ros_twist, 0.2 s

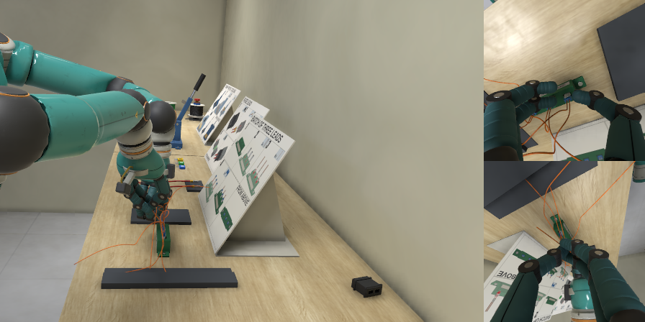R 442 -88 124, 20 48 -86, -92 39 0, 0, tips 0 -2 146, 12 1 147, -12 3 147. L 456 36 48, 0 0 -100, 49 87 0, 19, tips 0 19 129, 12 -17 130, -12 -17 130. Base. Camera 421 -1019 435, 21 95 -22, 98 -19 9

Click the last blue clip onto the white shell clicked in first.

right_twist: {linear: {x: 0.000, y: 0.000, z: 0.000}, angular: {x: 0.00, y: 0.00, z: 0.00}}
right_gripper: {position: 0.000}
right_thumb: {thumb_x: 0.000, thumb_y: 0.000, thumb_z: 0.000}
right_index: {index_x: 0.000, index_y: 0.000, index_z: 0.000}
right_middle: {middle_x: 0.000, middle_y: 0.000, middle_z: 0.000}
left_twist: {linear: {x: -0.085, y: 0.008, z: 0.022}, angular: {x: 0.00, y: 0.00, z: 0.00}}
left_gripper: {position: 0.021}
left_thumb: {thumb_x: 0.000, thumb_y: 0.000, thumb_z: 0.000}
left_index: {index_x: 0.000, index_y: 0.000, index_z: 0.000}
left_middle: {middle_x: 0.000, middle_y: 0.000, middle_z: 0.000}
cmd_vel: {linear: {x: 0.000, y: 0.000}, angular: {z: 0.00}}
